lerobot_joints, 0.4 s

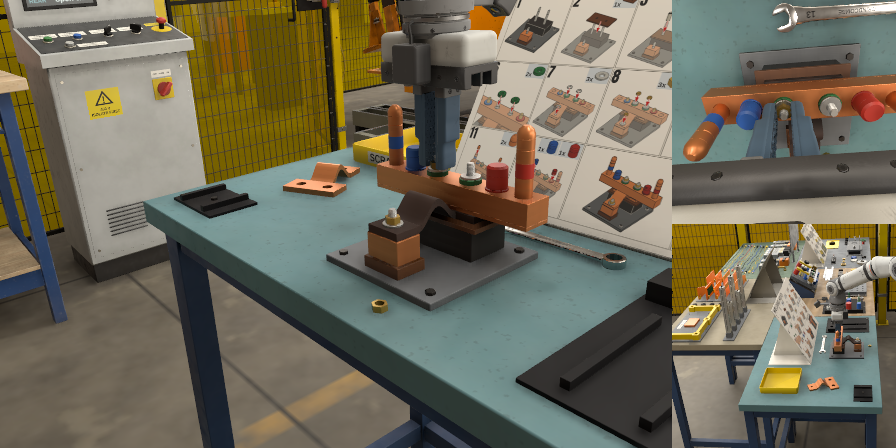R joints 29 42 78 0 60 139, 613 -312 950, 0 0 -100, 20 -98 0, 12. Torso joints 480. Base. Camera 253 -817 1120, 40 84 -36, 89 -45 -6
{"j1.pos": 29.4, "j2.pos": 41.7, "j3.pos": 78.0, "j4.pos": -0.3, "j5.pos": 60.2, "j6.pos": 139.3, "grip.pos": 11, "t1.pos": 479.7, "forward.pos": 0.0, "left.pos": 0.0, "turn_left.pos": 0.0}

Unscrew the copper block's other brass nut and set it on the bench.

{"j1.pos": 29.4, "j2.pos": 41.5, "j3.pos": 78.4, "j4.pos": -0.2, "j5.pos": 59.8, "j6.pos": 122.0, "grip.pos": 0, "t1.pos": 479.7, "forward.pos": 0.1, "left.pos": 0.0, "turn_left.pos": 0.0}
